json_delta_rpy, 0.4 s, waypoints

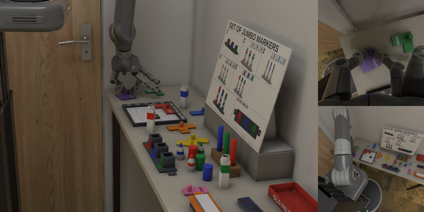R 369 392 34, 9 37 -93, 99 -12 5, 15, tips 0 -21 176, 30 120 161, 0 17 178, -30 123 159. Base. Camera 328 -1582 691, 8 93 -35, 100 -8 3

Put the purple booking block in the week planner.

{"arm": {"position": {"x": 0.2, "y": 0.3, "z": -0.8}, "grip": 0.00, "thumb": {"thumb_x": 0.0, "thumb_y": 4.0, "thumb_z": 0.0}, "index": {"index_x": 0.0, "index_y": 3.8, "index_z": -3.6}, "middle": {"middle_x": 0.0, "middle_y": -6.3, "middle_z": -1.6}, "ring": {"ring_x": 0.0, "ring_y": 2.1, "ring_z": -1.7}}, "base": {"forward": 0.1, "left": 0.0, "turn_left": 0.0}}
